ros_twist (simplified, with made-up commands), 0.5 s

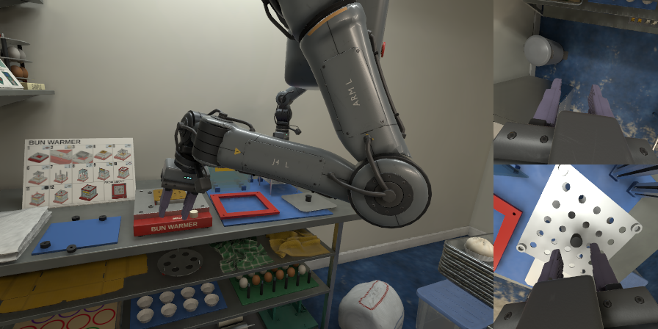R 295 -637 197, 0 1 -100, -5 -100 -1, 42. L 296 224 217, 34 0 -94, -67 -70 -25, 42. Base. Camera -79 687 482, 38 -89 -25, -91 -40 5

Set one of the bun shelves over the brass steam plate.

right_twist: {linear: {x: 0.003, y: -0.001, z: -0.100}, angular: {x: 0.00, y: 0.00, z: 0.00}}
right_gripper: {position: 0.002}
left_twist: {linear: {x: 0.000, y: 0.000, z: 0.000}, angular: {x: 0.00, y: 0.00, z: 0.00}}
left_gripper: {position: 0.042}
cmd_vel: {linear: {x: 0.000, y: 0.000}, angular: {z: 0.000}}
